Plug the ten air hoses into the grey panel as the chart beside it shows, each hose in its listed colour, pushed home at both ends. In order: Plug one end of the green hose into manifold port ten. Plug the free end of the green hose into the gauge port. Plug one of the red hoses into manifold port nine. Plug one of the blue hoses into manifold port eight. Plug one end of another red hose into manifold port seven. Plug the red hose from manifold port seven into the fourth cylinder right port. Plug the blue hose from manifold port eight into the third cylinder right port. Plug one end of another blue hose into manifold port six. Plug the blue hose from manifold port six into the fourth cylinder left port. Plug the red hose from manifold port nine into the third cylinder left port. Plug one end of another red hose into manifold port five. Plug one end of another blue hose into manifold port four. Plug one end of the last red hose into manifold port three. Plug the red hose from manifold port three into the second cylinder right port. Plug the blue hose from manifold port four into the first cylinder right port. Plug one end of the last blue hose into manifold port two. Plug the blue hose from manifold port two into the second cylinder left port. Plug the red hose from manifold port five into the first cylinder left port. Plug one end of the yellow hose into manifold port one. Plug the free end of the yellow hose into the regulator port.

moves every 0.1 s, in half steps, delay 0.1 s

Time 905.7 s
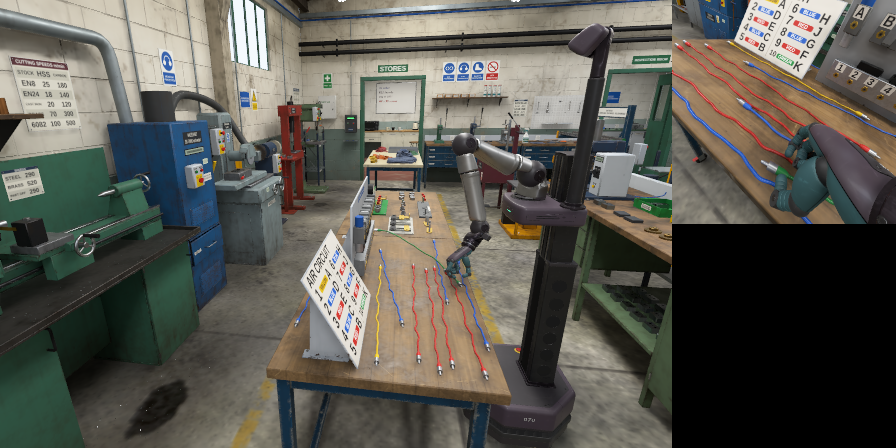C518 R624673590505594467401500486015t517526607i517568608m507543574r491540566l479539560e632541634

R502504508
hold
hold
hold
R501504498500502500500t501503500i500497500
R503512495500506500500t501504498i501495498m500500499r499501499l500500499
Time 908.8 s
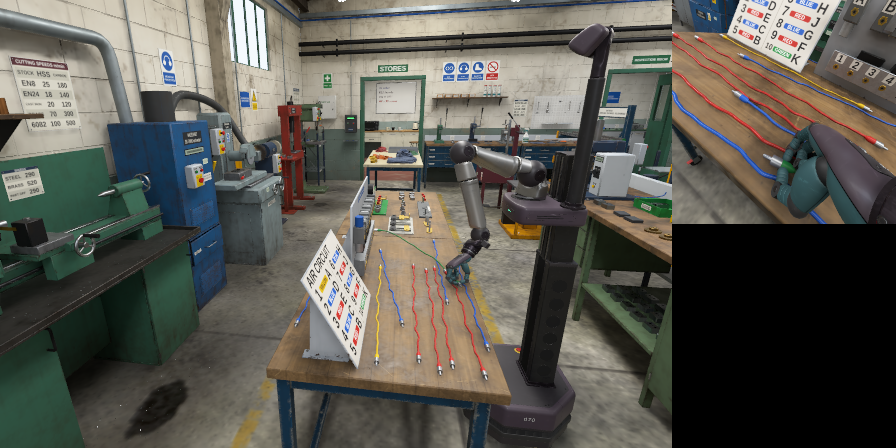C518 R623680589503594466400499491002t519534605i519557607m507543570r490540563l479539556e630549631

Rm500500497l500500498
Ri504480487m500500497r500500497l500501498
hold
Rt501519489m500500497r500501497l500501498
hold
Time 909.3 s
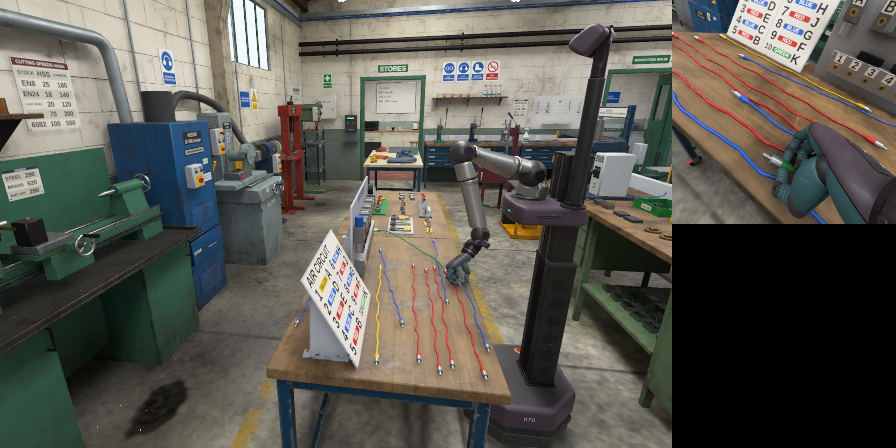C518 R623680589502594466400499491001t519534605i519557608m507543566r490540558l479540553e630549631

hold
Ri504479486m500501499r499501499l500501499
hold
hold
R503504503t501520488m500501499r500502499
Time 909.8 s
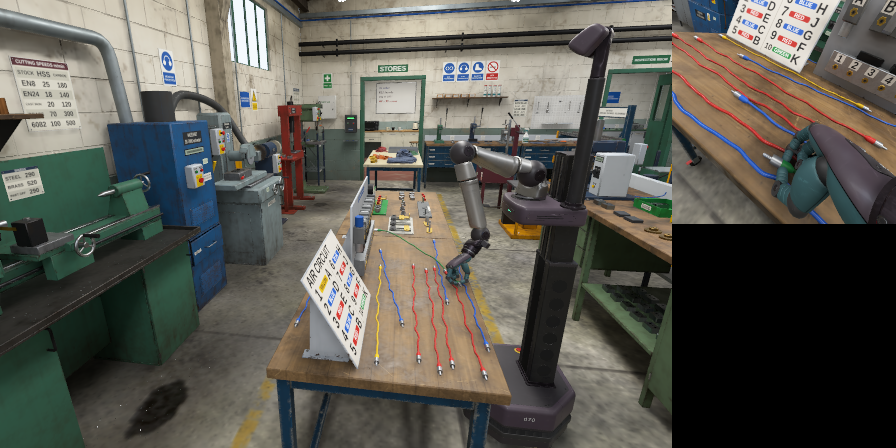C518 R623680589502594466400499491001t519534605i519557608m507544563r490542556l478541551e630549631

R502492508
R504470520499502498500
R502448533499504498500
R501426552500512500500
R500418569500520500500
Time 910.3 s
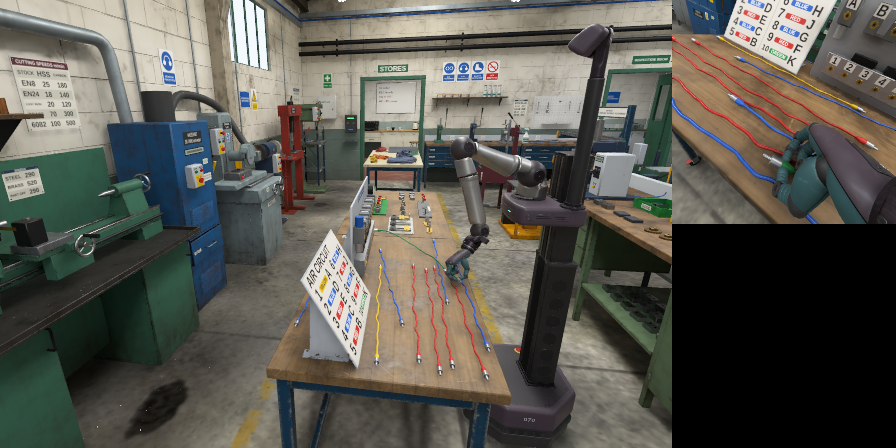C518 R623674592503594466400500493001t518534606i519557608m507545562r490543556l478541551e631545634

R501418585500530500500
R499424599502538499500
R497434607502544499500
R497442612502548499500
R495450612502550499500
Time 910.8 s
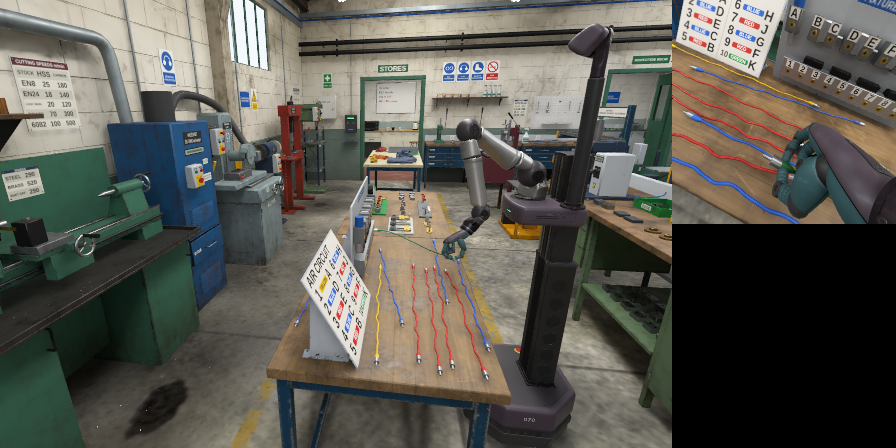C518 R622659611495594467401500517001t518534606i519557608m507545562r490543556l478541551e638528643

R493454613502550499500
R488458612502548499500
R484462613502548499500
R481462615502548499500
R479462615502550499500
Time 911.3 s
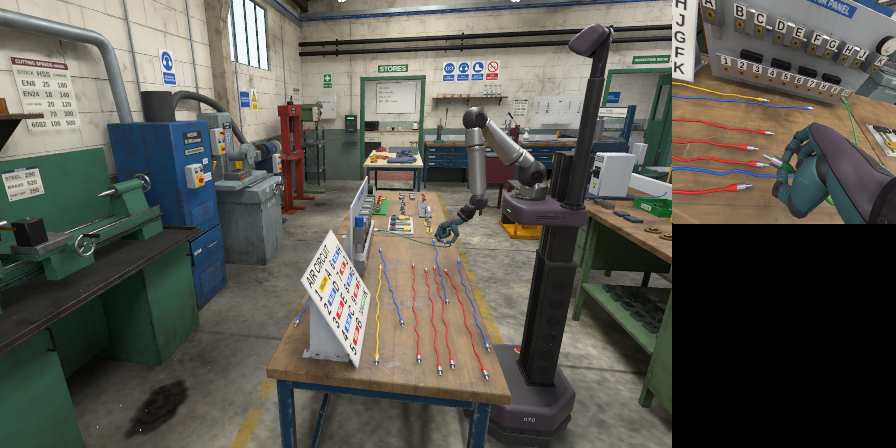C518 R619650634484595472413500550001t518534606i519557608m507545562r490543556l478541551e647517652

R474462614502550499500
R471462616502548499500
R464462616502548499500
R460462617502548499500
R456462616502550499500
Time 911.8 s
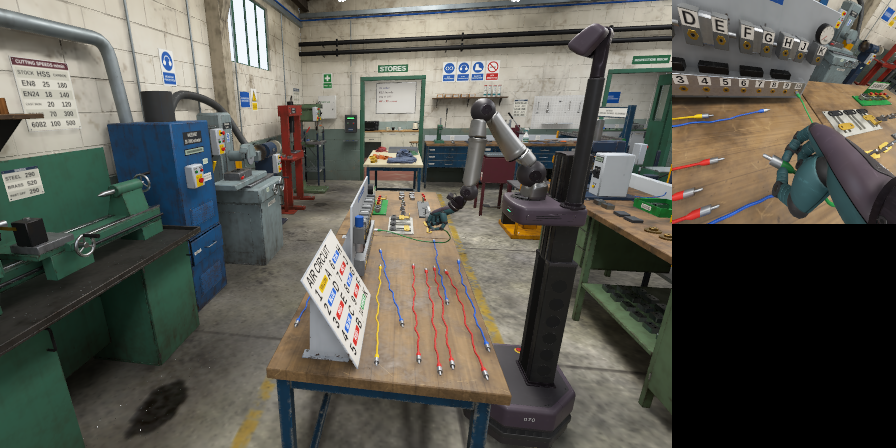C518 R612642659476595480436500577001t518534606i519557608m507545562r490543556l478541551e656508656

R452462617501550498500
R450462618501550498500e508492477
R446462619501548498500e497500470
R442462618501548498500e485510471
R438462617502548499500e478518484
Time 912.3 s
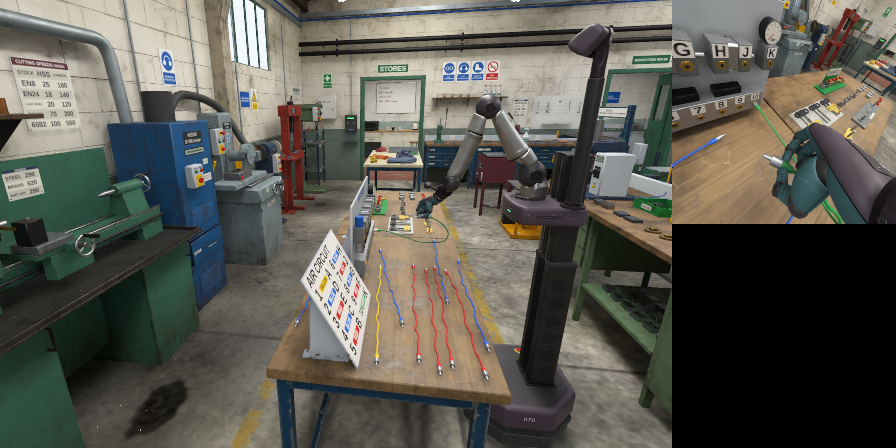C518 R601634684472596490467501594001t518534606i519557608m507545562r490543556l478541551e660505653

R433462617502548499500e478520517
R435462616502548499500
R434466614499546498500
R435472608499544498500
R427484591499536498500
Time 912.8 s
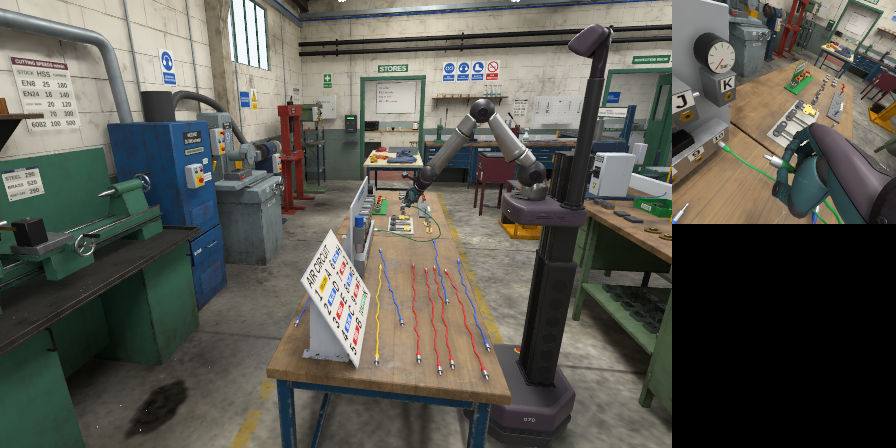C518 R588627706471596500497500600001t518534606i519557608m507545562r490543556l478541551e656509657

R422494572499528498500
R419506550500516500500
R420514533
R429516522
R439512512
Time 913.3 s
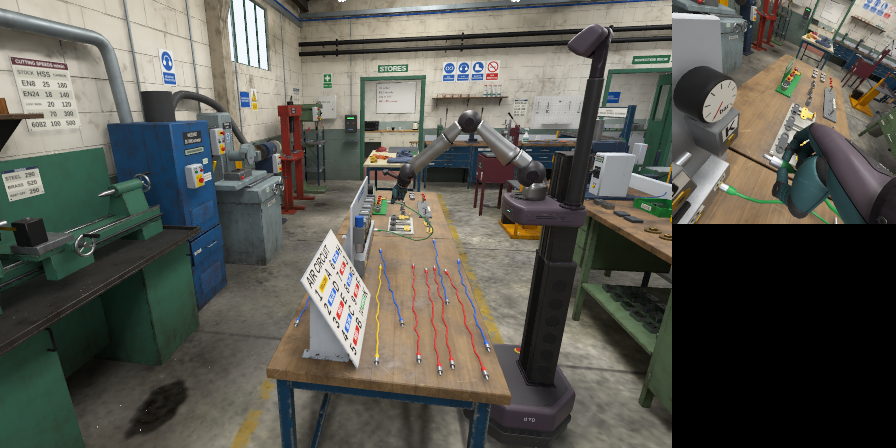C518 R572627721473596504516500599001t518534606i519557608m507545562r490543556l478541551e647520668

R457506509
R470502505
hold
hold
hold
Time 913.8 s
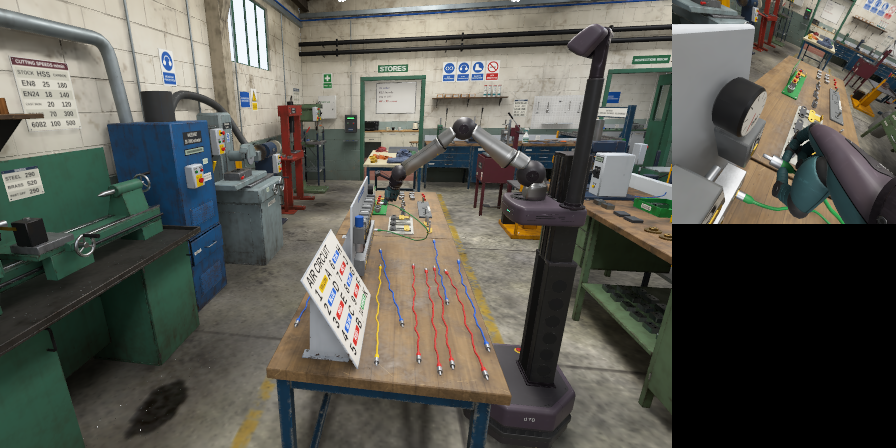C518 R562629723472596505516500599001t518534606i519557608m507545562r490543556l478541551e643527671

hold
R498498501500502500500
R494498502e490510495
R488500502
R486500502500502500500
R486500502
R486498502
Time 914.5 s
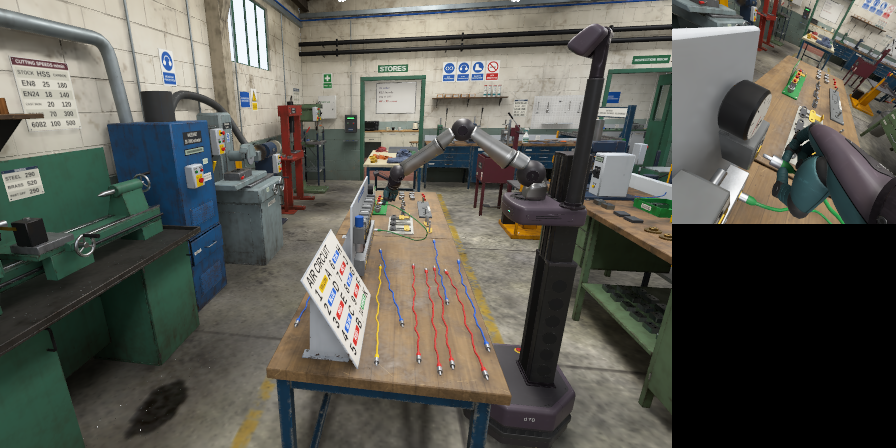C518 R560629723472596505517500599001t518534606i519557608m507545562r490543556l478541551e641529670

R488496502
R488494502
R487492500
R485494500
hold
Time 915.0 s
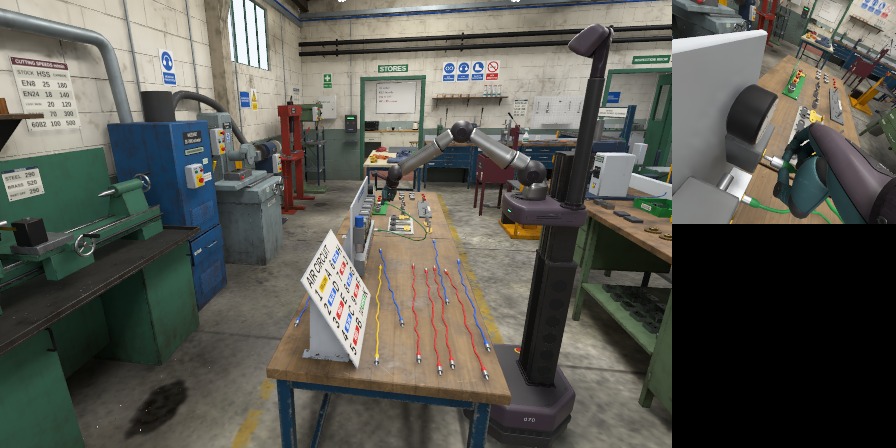C518 R558629723473596505518500598001t517535606i519557608m507545562r490543556l478541551e640531671

hold
hold
hold
hold
hold
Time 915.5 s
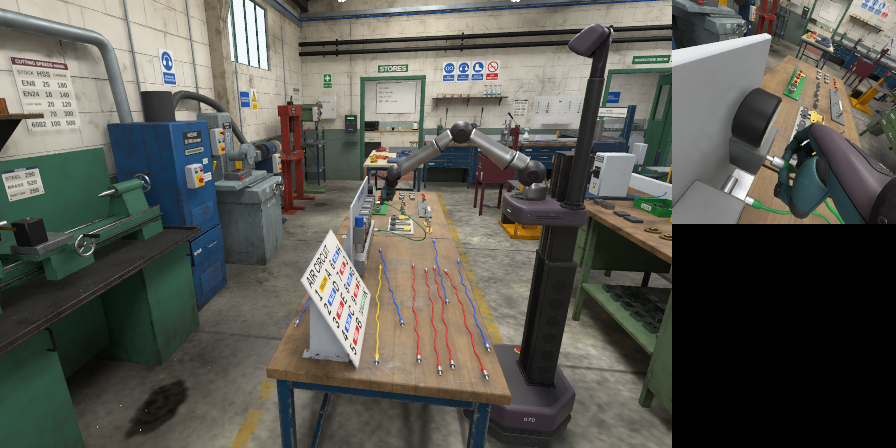C518 R557628724472596505518500598001t516535606i519557608m507545562r490543556l478541551e640531671

R495498497500500500500t505523485i505476483
R493496496500502500500t506525483i506475481
R488496495i506474480
R482496497500502500500t506525482
R479496498500502500500
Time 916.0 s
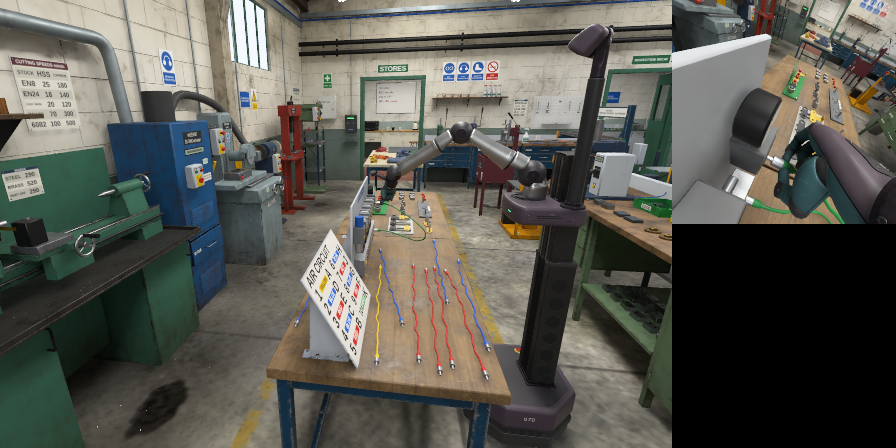C518 R557628723472596505519500598001t517535606i518556609m507545562r490543556l478541551e640532671

R476496497
R470496497
R465496496
R467496495
R467496493t505524483
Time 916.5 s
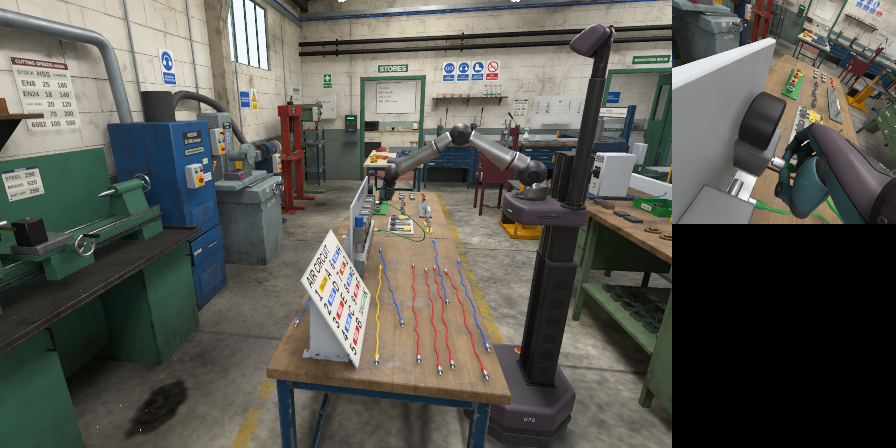C518 R556628724473596506521500598001t515535606i518557609m507545562r490543556l478541551e638534671

R471498494
hold
hold
hold
R486498494
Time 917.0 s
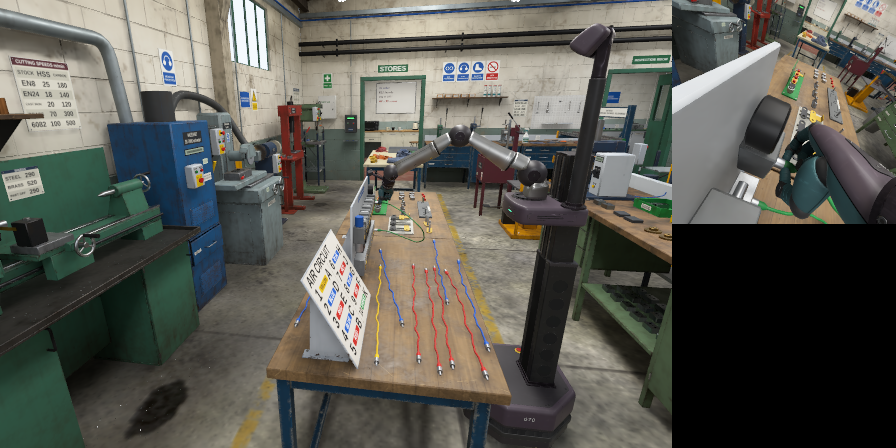C518 R554627724473596506521500598001t515536605i518557609m507545562r490543556l478541551e638535671

R496498495
R507498496
R514498498
R514498498
hold
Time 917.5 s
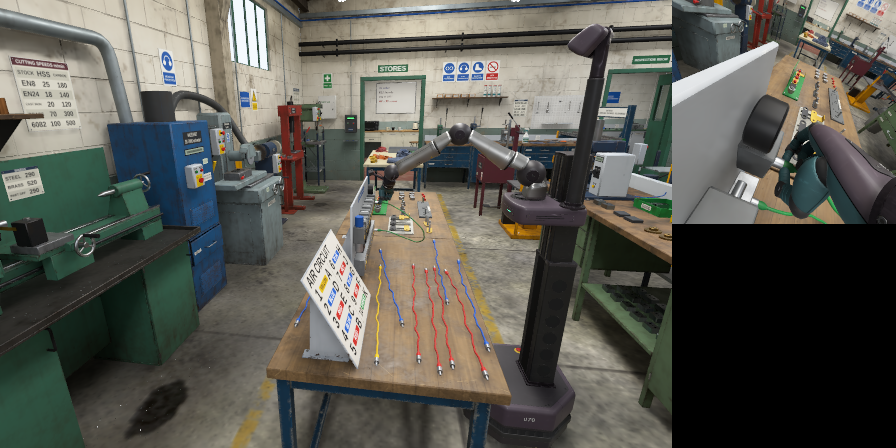C518 R555627724472596506520500598001t516535606i518557609m507545562r490543556l478541551e639533671

hold
hold
R504498499t503520488i505479486
R500498500t501507496i502492496
Rt500499500i500501500
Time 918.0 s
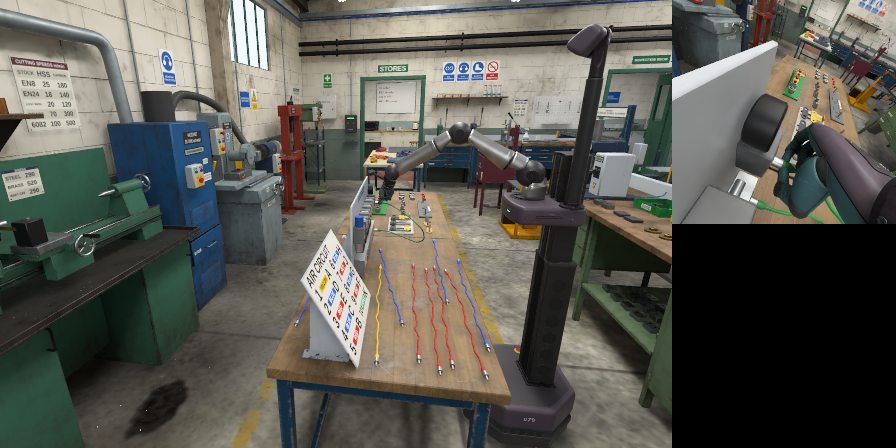C518 R555627724473596506520500598001t517535606i518557609m507545562r490543556l478541551e639532671

R500498500t500497500i500503500
R502494499t500495500i499505499
R506486500t499489501i498511498m500499505r500498504l500500503
R520474498t500491501m500498507l500499503
R534462496t500497500i499505500m500499508r500498507l501498506
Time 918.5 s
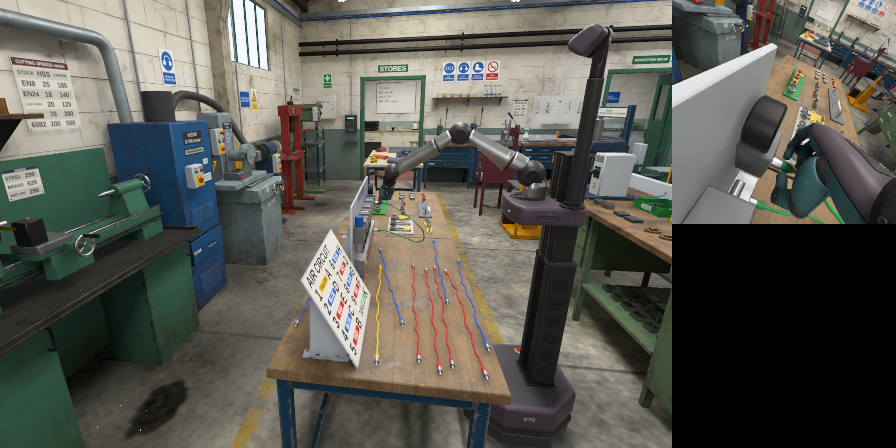C518 R555626724473596506520500598014t517526607i517566608m507544565r490542558l478541552e640532671

R555456487500502500500m500500506r500500504l500499503e534442481
R570456476500506500500i500499500m499500505r500500504l500500503
R576466456500514500500r500500502l500500502
R571478437500522500500t500501500r500500502
R557496414500532500500i500499500r500500502
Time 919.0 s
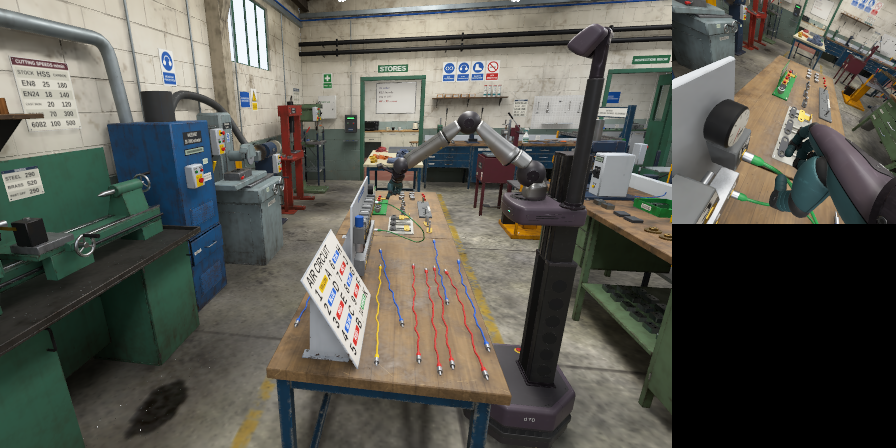C518 R567618719472596507524500597015t517526607i517568608m506543574r490541564l478540558e647521667

R544510397500540500500l501500501
R536524386500546500500r500499501
R531532382501548502500e472520437
R531542382501550502500l500499501e466530437
R531548382502550501500
